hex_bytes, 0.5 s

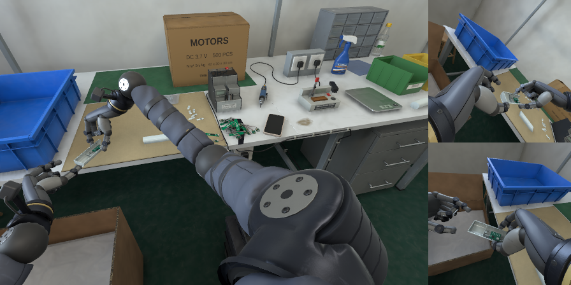R -352 443 512, -15 91 -39, -93 0 36, 18, tips 15 23 124, 15 68 125, 7 45 63, -10 42 56, -22 42 51. L -391 429 410, 30 19 94, 95 0 -30, 32, tips 15 -15 124, 15 -79 126, 6 -44 74, -10 -40 66, -21 -39 59. Camera 579, 0 65 76, 100 0 0

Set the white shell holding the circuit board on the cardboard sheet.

5996757006C47FBA9FF9A800800800800800800800800800800800800800800800978805612800800800AB8800800800800800800800800800800800800800800800
